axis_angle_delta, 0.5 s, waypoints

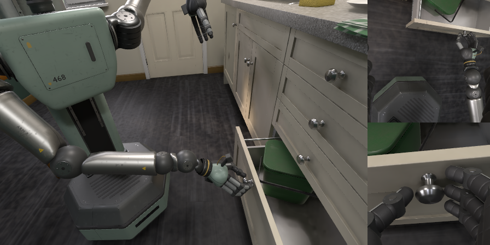R 599 278 225, 62 61 -50, 70 -72 0, 35, tips 0 -27 145, 23 27 146, 0 26 147, -23 26 147. L 280 468 664, 43 4 -90, 69 -65 30, 126, tips 0 76 145, 23 -74 147, 0 -74 147, -23 -74 147. Camera 803 -139 810, -63 52 -57, 69 72 -10

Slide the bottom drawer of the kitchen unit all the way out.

right position: 0.0 0.1 0.0; rotation: -0.38 0.20 0.90 0.3; gripper: 1.5; thumb: 0.0 1.8 -0.4; index: 0.0 -1.1 -0.1; middle: 0.0 -1.2 -0.3; ring: 0.0 -1.3 -0.2
left position: 0.0 0.0 -0.1
